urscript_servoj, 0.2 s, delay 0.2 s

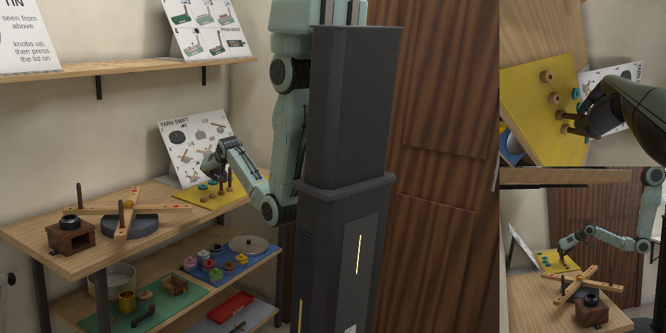R joints 7 0 115 -10 -62 -46, 611 -121 896, 28 -62 -74, 91 41 0, 0, tips 20 41 148, 23 68 150, 8 52 82, -14 49 73. Torso joints 660. Base. Camera -822 855 1504, 75 -59 -30, -61 -79 2
servoj([0.1184, 0.0007, 2.0084, -0.1733, -1.0788, -0.7962])
rq_move(255)
set_thumb([0.020, 0.041, 0.148])
set_index([0.023, 0.068, 0.150])
set_middle([0.008, 0.052, 0.082])
set_ring([-0.014, 0.049, 0.073])
set_torso([0.660])
set_base([0.000, 0.000, 0.0000])

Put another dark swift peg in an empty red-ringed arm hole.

servoj([0.1189, 0.0097, 2.0313, -0.1705, -1.1112, -0.8032])
set_thumb([0.022, 0.061, 0.142])
set_index([0.025, 0.049, 0.143])
set_middle([0.008, 0.053, 0.077])
set_ring([-0.014, 0.050, 0.068])
set_base([0.000, 0.000, -0.0004])
